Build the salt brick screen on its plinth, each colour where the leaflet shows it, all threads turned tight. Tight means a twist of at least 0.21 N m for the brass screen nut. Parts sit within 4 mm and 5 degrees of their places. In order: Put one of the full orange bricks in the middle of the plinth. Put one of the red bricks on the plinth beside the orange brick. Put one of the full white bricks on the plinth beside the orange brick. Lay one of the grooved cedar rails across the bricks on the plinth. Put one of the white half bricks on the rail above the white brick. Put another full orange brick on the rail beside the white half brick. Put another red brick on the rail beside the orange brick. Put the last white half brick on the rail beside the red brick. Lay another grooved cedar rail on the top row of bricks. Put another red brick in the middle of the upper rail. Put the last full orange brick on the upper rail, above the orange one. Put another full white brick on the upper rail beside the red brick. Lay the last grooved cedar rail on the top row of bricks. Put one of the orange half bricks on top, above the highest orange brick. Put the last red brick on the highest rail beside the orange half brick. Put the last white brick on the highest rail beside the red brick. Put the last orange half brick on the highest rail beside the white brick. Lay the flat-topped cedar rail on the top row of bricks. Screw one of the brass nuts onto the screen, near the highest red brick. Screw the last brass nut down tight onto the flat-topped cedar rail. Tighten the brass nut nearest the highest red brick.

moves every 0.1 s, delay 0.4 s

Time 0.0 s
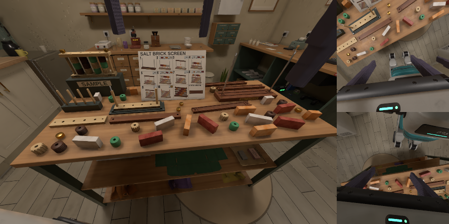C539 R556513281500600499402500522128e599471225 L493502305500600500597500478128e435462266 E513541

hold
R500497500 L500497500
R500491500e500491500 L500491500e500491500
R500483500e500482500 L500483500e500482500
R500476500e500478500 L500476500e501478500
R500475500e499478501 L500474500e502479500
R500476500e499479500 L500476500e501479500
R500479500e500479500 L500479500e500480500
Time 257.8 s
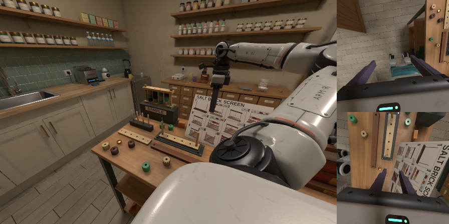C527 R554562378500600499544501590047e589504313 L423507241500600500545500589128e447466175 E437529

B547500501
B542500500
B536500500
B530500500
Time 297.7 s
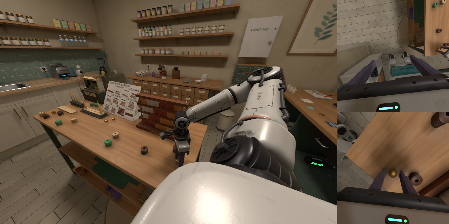C527 R511626347500600499482501598050e574519338 L423507241500600500545500589128e447466175 E437529

R500500500500500500490
R500500500500500500490
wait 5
R500487500
R500472501
R500459501501499500500e512488485
R501452502500497500500e514490483
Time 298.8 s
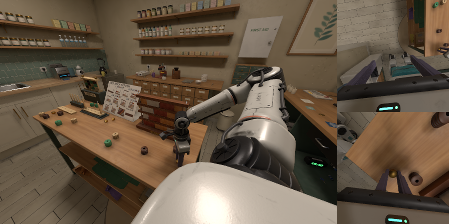C527 R511626347500600499482501598029e574519338 L423507241500600500545500589128e447466175 E437529

R503450511500490499500
R505452520500482499500
R506455526499476500500
R507456529499474500500
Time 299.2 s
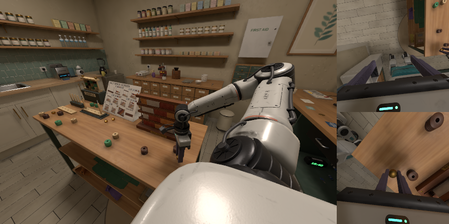C527 R511613348500600500480500598029e579514332 L423507241500600500545500589128e447466175 E437529

R508456530500473500500
R508456530501472500500
R508456530501472499500
R507456530500473499500
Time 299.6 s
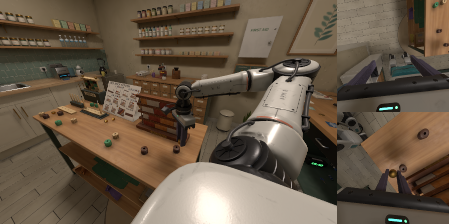C527 R513592357500600499454501589029e582512329 L423507241500600500545500589128e447466175 E437529

R508457530500473499500e487497511
R508457530501473500500e485482505
R508456530501473500500e481471501
R507458530501472500500e477467499
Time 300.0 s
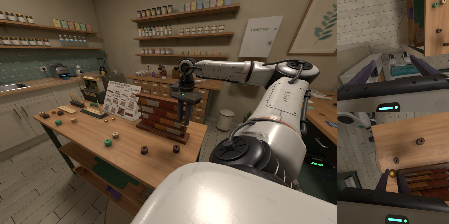C527 R517572370500600499422501562029e579515332 L423507241500600500545500589128e446466175 E437529

R506471530501472500500e477472500
R506488529501474500500e482486504
R505507520501483500500
R502520508501492500500
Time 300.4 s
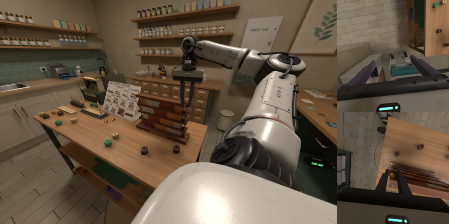C527 R521551385500600498402500521029e571504334 L423507241500600500545500589128e447466175 E437529

R500516502
hold
hold
hold
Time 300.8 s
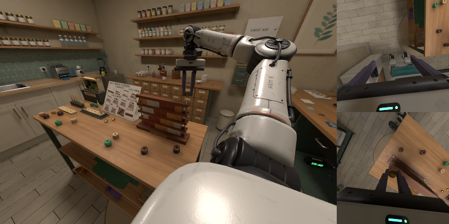C527 R522551393500600499400500495029e567503336 L423508241500600500545500589128e447466174 E437529

R501503500
R501506499
R500506499
R500505500
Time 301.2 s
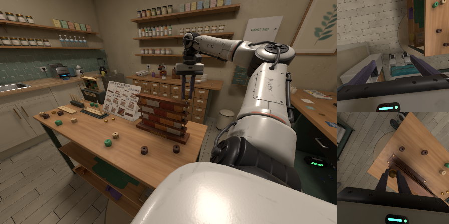C527 R522554393500600500400500494029e568504336 L423508241500600500545500589128e447466175 E437529

R500504500
R500503500
hold
hold
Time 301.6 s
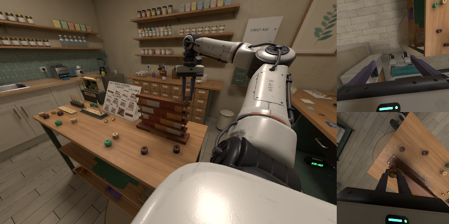C527 R522556393500600500400500494029e568505336 L423507241500600500545500589128e446466175 E437529

R500500500
hold
hold
R500502500
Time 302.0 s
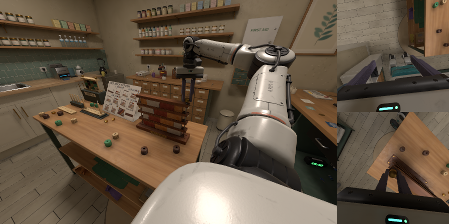C527 R522557393500600500400500494029e569505336 L423508241500600500545500589128e446466175 E437529

R500505500500504500500
R500504500500522500500
R500501500500541500500
R501500500500551500500
R501500500500552500500
R501501500500552500500
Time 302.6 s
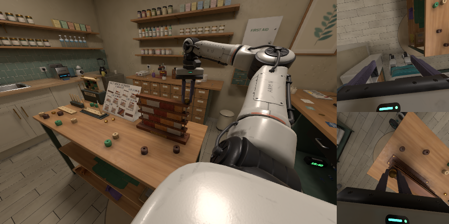C527 R522559393500600500400500508029e569505336 L423508241500600500545500589128e447466175 E437529

R501501500500553500500e493484493
R501501500500553500500
R501501500500552500500
R501501500500552500500
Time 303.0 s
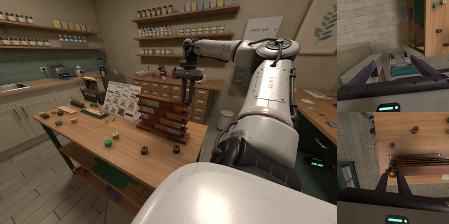C527 R522559393500600500434500575029e567500334 L423508241500600500545500589128e447466175 E437529

R501501500500552500500
R501501500500552500500
R501501500500553500500
R501501499500553500500e485483493
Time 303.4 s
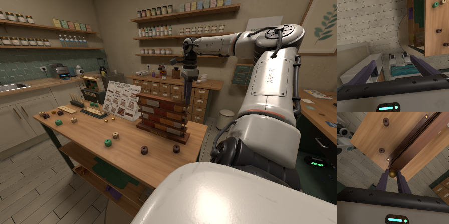C527 R522559393500600499507501600029e564493331 L423507241500600500545500589128e447466175 E437529

R501500499499552500500e490490496
R501500499499552499500e495496499
R501500499500552500500e498498500
R501500500500552500500e501500500
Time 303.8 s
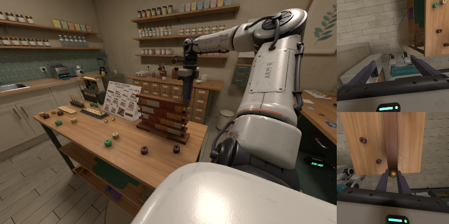C527 R522559393499600500576501565029e559487328 L423507241500600500545500589128e447466175 E437529

R501500499500553500500e502502501
R501500499500553500500e499499500
R501500499500552500500e498499500
R501500500500552500500e500501501
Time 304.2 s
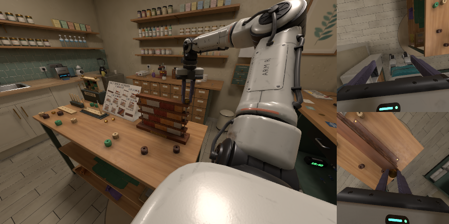C527 R523559393500600499598500482029e558486327 L423507241500600500545500589128e447467175 E437529

R501500500499552500500e500501501
R500500500500553500500e500500501
R500500500500553500500e502502501
R501500500500552500500
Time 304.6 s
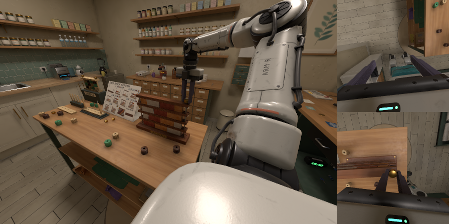C527 R523558393500600500564500423029e558486327 L423507241500600500545500589128e447466175 E437529

R501500500500549500500e498498499
R501500500500531500500
hold
hold
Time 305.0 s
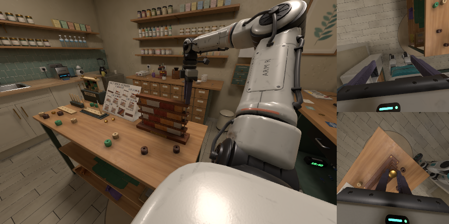C527 R522559393500600500491500400029e558485327 L423507241500600500545500589128e446466175 E437529

hold
R500501500500500500511
hold
hold
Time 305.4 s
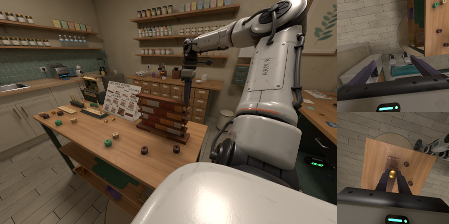C527 R522559393500600500464500407029e558485327 L423507241500600500545500589128e447466175 E437529

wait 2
R500500500
R500499500500488500500
R500499500500467500500
R500500500500453500500e513515508
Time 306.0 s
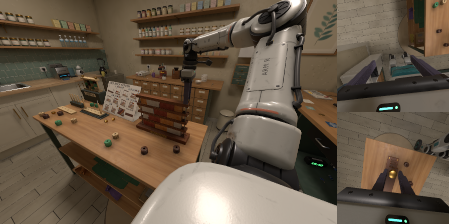C527 R522559393500600500464500407040e558485327 L423507241500600500545500589128e447466175 E437529

R500501500500449500500
R500500501500448500500
R500500500500447500500
R500500500501447500500
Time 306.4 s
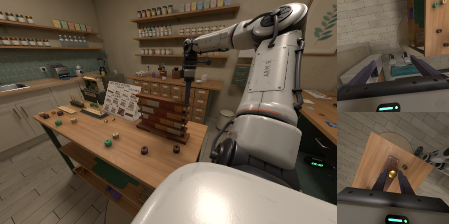C527 R523559393500600499505499400040e561489329 L423507241500600500545500589128e447466175 E437529

R500500500501448500500
R500500500500448499500
R500500500500448499500
R500501500500448500500
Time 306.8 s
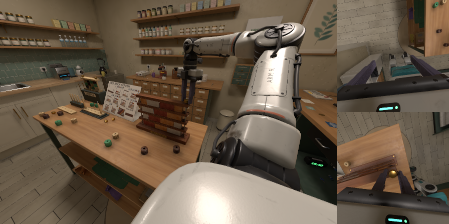C527 R523559393499600500581500442040e566496332 L423507241500600500545500589128e446466175 E437529

R500500500500448500500
R500500500500447500500
R500500500500447500500
R500500500500448500500
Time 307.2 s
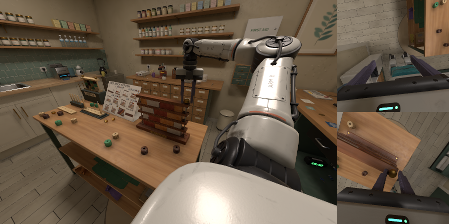C527 R523559393500600500599500516040e568501334 L423507241500600500545500589128e447466175 E437529

R500500500500448500500
R500500500500448500500e500502501
R500500500500448500500
R500500500500447499500e499496498
